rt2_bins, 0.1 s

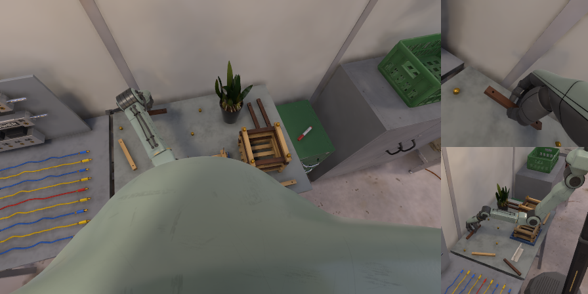R 719 228 84, 0 0 -100, 100 -1 0, 13, tips 21 43 148, 29 75 148, 4 75 147, -14 49 80. Base. Camera 91 -11 878, 43 -8 -90, -19 -98 0

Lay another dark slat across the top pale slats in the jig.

0 119 113 134 128 130 126 255 128 128 128 128 128 128 128 128 128 128 128 128 128 128 128
